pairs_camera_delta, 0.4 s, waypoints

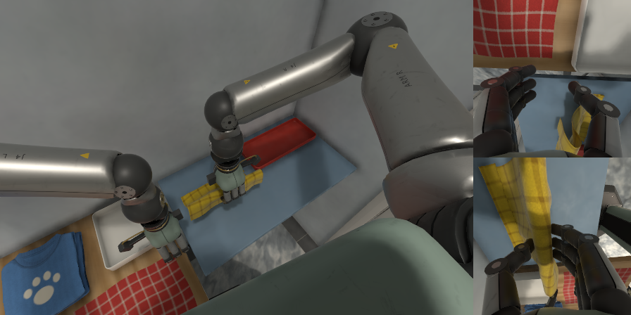R -23 107 651, 0 61 79, 52 68 -52, 20, tips 0 -34 145, 23 4 146, 0 4 146, -23 4 146. L -181 229 600, 0 61 79, -53 -67 51, 50, tips 0 35 145, 23 -33 147, 0 -33 146, -23 -33 147. Base. Head -23 52. Camera 704, 0 -61 -79

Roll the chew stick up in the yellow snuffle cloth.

R: position x=+20 y=-24 z=-87 rotation rx=-0.3 ry=+0.2 rz=-0.2 grip=-15 thumb thumb_x=+0 thumb_y=+19 thumb_z=-5 index index_x=+0 index_y=-8 index_z=-4 middle middle_x=+0 middle_y=-8 middle_z=-4 ring ring_x=+0 ring_y=-9 ring_z=-4 | L: position x=+0 y=+0 z=+0 grip=+1 thumb thumb_x=+0 thumb_y=+0 thumb_z=+1 index index_x=+0 index_y=+0 index_z=+0 middle middle_x=+0 middle_y=+0 middle_z=+0 ring ring_x=+0 ring_y=+0 ring_z=+0 | base forward=+0 left=+0 turn_left=+0.0
